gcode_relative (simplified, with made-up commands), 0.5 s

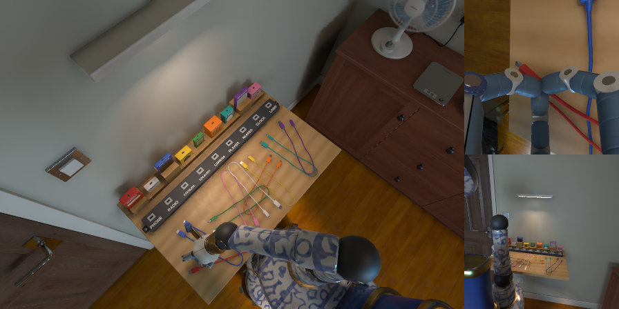R 383 267 46, 22 45 -87, -40 -77 -50, 2, tips 0 -8 130, 8 3 132, -9 3 132. Base. Camera 263 214 1052, 26 -29 -92, -73 -68 0

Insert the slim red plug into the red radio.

G91 G1 X-2.7 Y0.3 Z13.2 A-2.1 B-1.4 C0.5 S0.0
M100 (thumb) 0.0 3.4 -2.2
M100 (index) -4.6 -3.6 -4.2
M100 (middle) 4.7 -2.9 -3.6
